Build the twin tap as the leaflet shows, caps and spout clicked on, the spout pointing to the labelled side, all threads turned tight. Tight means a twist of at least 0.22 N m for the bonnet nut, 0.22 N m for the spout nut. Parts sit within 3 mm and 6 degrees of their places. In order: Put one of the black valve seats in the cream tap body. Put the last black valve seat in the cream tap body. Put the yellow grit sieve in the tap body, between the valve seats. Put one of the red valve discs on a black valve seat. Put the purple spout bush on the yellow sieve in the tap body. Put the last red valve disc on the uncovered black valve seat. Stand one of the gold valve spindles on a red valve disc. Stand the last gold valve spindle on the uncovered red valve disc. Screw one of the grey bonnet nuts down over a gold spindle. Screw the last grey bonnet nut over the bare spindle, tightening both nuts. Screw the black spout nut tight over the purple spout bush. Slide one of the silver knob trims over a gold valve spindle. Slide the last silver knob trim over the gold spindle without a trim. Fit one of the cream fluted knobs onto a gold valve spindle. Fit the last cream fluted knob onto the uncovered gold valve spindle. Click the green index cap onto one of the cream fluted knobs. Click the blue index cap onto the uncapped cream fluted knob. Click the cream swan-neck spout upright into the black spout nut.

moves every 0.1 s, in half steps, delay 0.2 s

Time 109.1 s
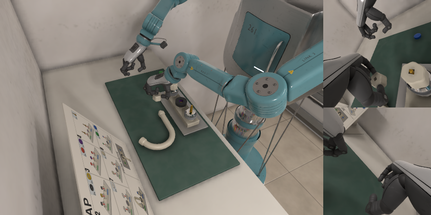C544 R475644457500600500417500445024t516520607i516574608m506543574e523583537 L501650425500600499596500472018t517477607i517432608m506456566e572590362

L558468466501462499500m500499498
L556470465500462497500
L559472465500462497500
L561474463500462497500
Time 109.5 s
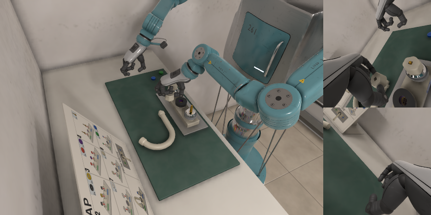C544 R475644457500600500417500445024t516520607i516574608m506543574e523583537 L515641417499600500600501504018t517477607i517432608m506456563e577592354

L561480463500462497500
L557494468500464497500e517512491
L547506472500468497500
L528508485499480499500
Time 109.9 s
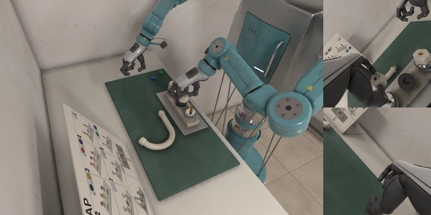C544 R475644457500600500417500445024t516520607i516574608m506543574e523583537 L527636409499600500595501531018t517477607i517432608m506455562e582595350

hold
L501502501
hold
hold
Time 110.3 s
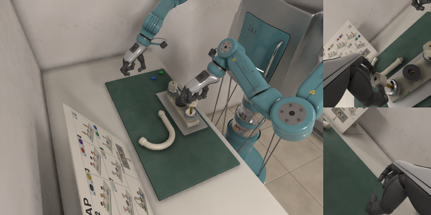C544 R475644457500600500417500445024t516520607i516574608m506543574e523583537 L534636405499600500589501546018t517477607i517432608m506455562e584597349

L500500500
L500502500
L500508500500496497500
L500514500
L500518500
L501522501
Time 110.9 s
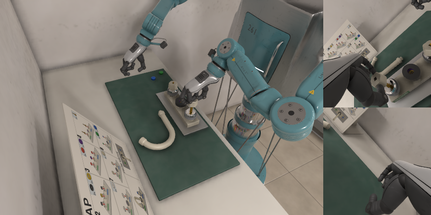C544 R475644457500600500417500445024t516520607i516574608m506543574e523583537 L534637405500600500588500547018t517477607i517432608m506455562e584597349

L501524501
L500526500
L500526500
L500520500
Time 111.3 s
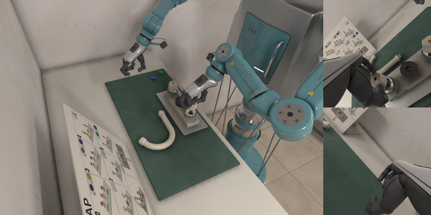C544 R475644457500600500417500445024t516520607i516574608m506543574e523583537 L534642405501600500588499547018t517477607i517432608m506455562e585599350

hold
hold
hold
hold
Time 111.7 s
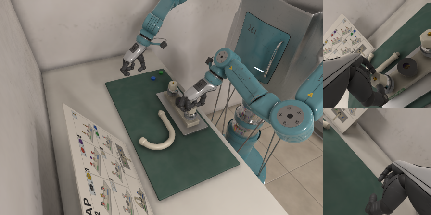C544 R475644457500600500417500445024t516520607i516574608m506543574e523583537 L534646405501600500588499547018t517477607i517432608m506455562e587600350

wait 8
L499498501i501506498
Lt500498499i501503499
L500498500t500501500i500499500
hold
Lt500502500i500498500
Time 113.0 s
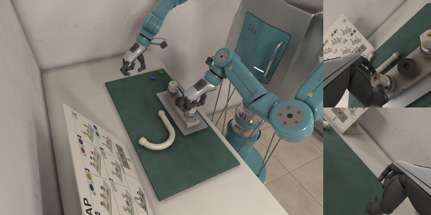C544 R475644457500600500417500445024t516520607i516574608m506543574e523583537 L534646405501600500588499547018t517476607i518431608m506455562e587600350

L499496499t500503500i500498500
L497484494500502500500t499504500i499497500
L489472485500504500500i499496500m500501502
L474466463500510500500t500501500m500501506e499466466
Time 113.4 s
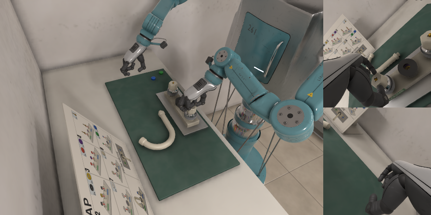C544 R475644457500600500417500445024t516520607i516574608m506543574e523583537 L534645405501600500588499547022t517479607i517429608m506455562e586600350

L459466444500518500500e506454449
L453468430500520500500m500500506e516454444
L450470427500520500500m500500506e520456448
L450474427500520500500m500500506e521458454
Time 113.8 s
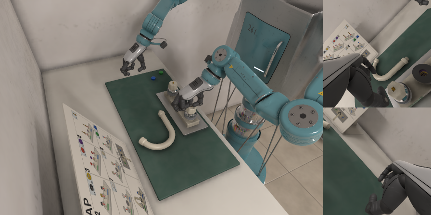C544 R475644457500600500417500445024t516520607i516574608m506543574e523583537 L529639398501600499592499540025t516481607i516426608m506456567e587594343

L450480427501520501500t500499500
L456488435501518501500
L465496449501514501500
L480500471500508500500
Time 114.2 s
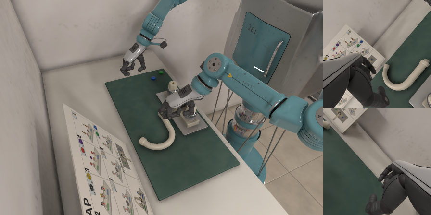C544 R475644457500600500417500445024t516520607i516574608m506543574e523583537 L517633380501600500597499524025t517481607i516425608m506456574e591585334

hold
hold
hold
hold
hold
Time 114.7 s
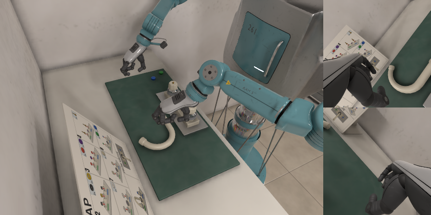C544 R475644457500600500417500445024t516520607i516574608m506543574e523583537 L513633375501600500598499519024t517480607i516425608m506456574e592583331

L500504503
hold
hold
hold
Lt500500501i500499502m500500501
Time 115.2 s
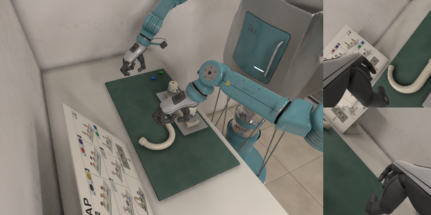C544 R475644457500600500417500445024t516520607i516574608m506543574e523583537 L513633375501600500598499519024t517480607i516425608m506456574e592583331

Lt501505508i500493510m499499512
Lt501515515i502481516m499490532
Lt500526516i504474514m499461547
Lt499526509i506478506m501441538
Li504491501m501453520
Lt498508498i504496499m501470503
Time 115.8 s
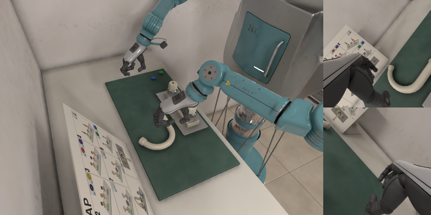C544 R475644457500600500417500445024t516520607i516574608m506543574e523583537 L513633375501600500598499519052t518494622i518406624m505447606e592583331

Lm501488500
hold
Lm500497500
hold
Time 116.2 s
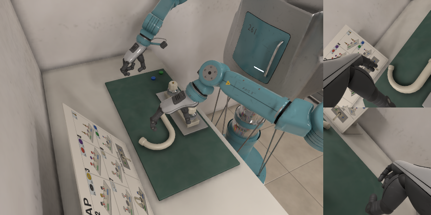C544 R475644457500600500417500445024t516520607i516574608m506543574e523583537 L513633375501600500598499519096t516511623i523396625m506398626e592583331

Re507516498
Re517534496
Re522546493
R500500500e526550489
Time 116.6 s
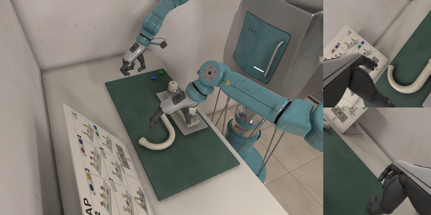C544 R475644457500600500417500445024t516520607i516574608m506543574e524584537 L513633375501600500598499519096t515512623i524394624m506394626e592583331

Re529552486
Re530552482
Re532554477
Re534554472
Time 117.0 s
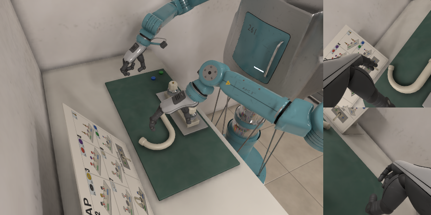C544 R475644457500600500417500445024t516520607i516574608m506543574e530595535 L513633375501600500598499519096t515512623i524394624m506394626e592583331

Re537554466
Re538554459
Re538552453
Re528538461
